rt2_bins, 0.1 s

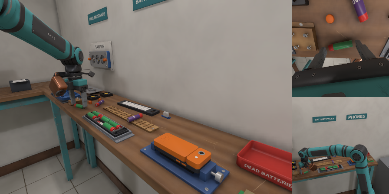R 439 576 26, 0 0 -100, 45 -89 0, 80. Camera 343 -256 271, 48 83 -28, 86 -51 -4

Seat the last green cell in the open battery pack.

0 128 128 128 128 128 128 163
